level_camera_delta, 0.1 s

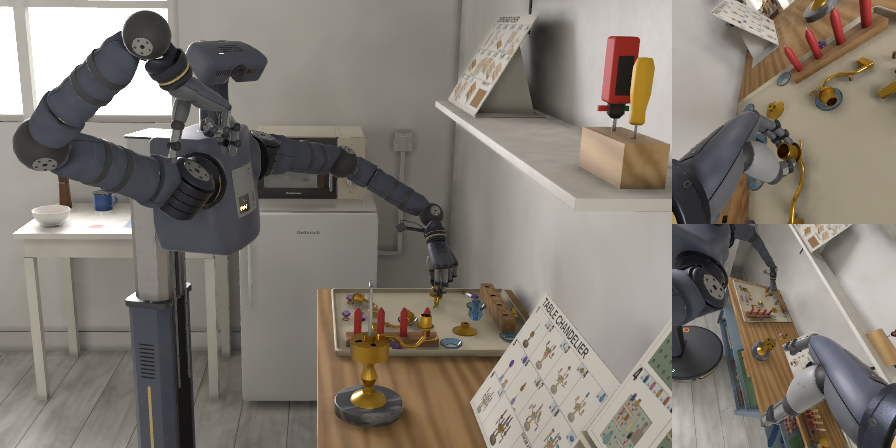R -226 222 1271, 0 100 0, 69 0 72, 96, tips 15 -12 123, 24 106 124, 6 107 125, -10 40 66, -21 39 60. L 301 756 2074, 1 100 0, -23 0 97, 18, tips 15 -30 124, 24 -64 125, 7 -64 125, -10 -40 63, -21 -39 56. Base. Camera 829, 0 26 97, 100 -1 0

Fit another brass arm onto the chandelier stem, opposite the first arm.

R500500500t500500500i500500500m500500500r500500500l501500500 L500490500500500500485t502476491i497514495m499512495r500500498l501499498 B500500500
